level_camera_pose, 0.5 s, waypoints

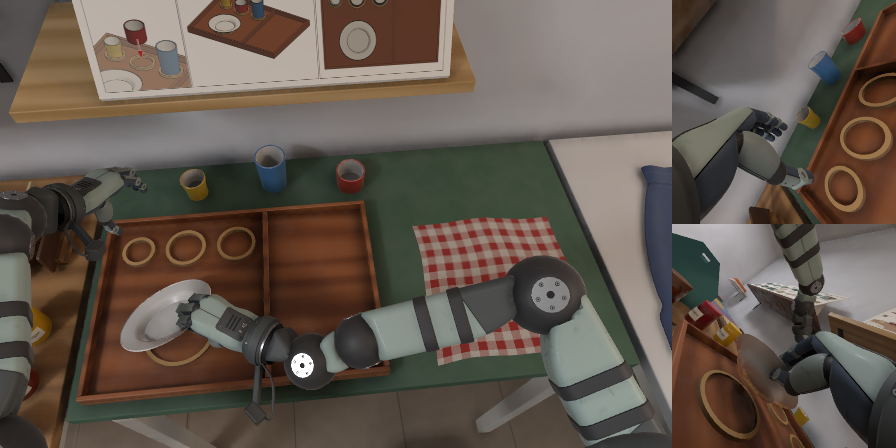R -215 655 245, -67 68 30, -61 -74 29, 0, tips 14 34 103, 17 45 105, 6 43 104, -10 41 102. L -340 635 434, 7 98 20, -33 22 -92, 66, tips 13 0 104, 18 -78 105, 3 -79 105, -10 -79 102. Base. Camera 755, 0 84 54, 100 0 0
R446664311433568530439426529000t500500500i500500500m500500500r500500500 L415659358507598520467522408066t500500500i500500500m500500500r500500500 B500500500

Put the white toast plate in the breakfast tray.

R449675310442577526431436533000t497528484i498475485m499492496r501494497 L415659358507598520467521408066t500501501m500499500
